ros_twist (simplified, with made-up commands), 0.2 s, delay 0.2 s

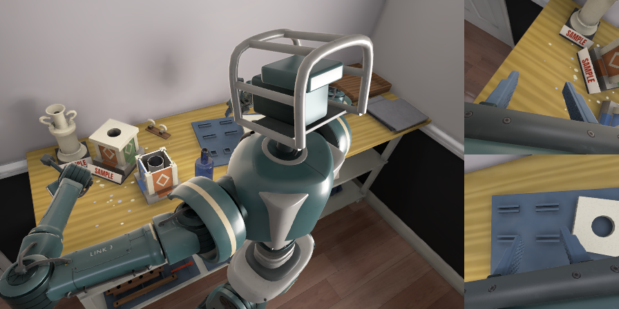R 523 -374 138, 49 -12 -87, -24 -97 0, 57. L 534 354 181, 65 5 -76, 8 -100 0, 70. Base. Camera -214 457 968, 47 -54 -70, -70 -71 9

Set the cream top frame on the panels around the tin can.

right_twist: {linear: {x: -0.008, y: -0.159, z: -0.097}, angular: {x: -0.06, y: -0.13, z: -0.65}}
right_gripper: {position: 0.057}
left_twist: {linear: {x: 0.000, y: 0.000, z: 0.000}, angular: {x: 0.00, y: 0.00, z: 0.00}}
left_gripper: {position: 0.070}
cmd_vel: {linear: {x: 0.000, y: 0.000}, angular: {z: 0.00}}
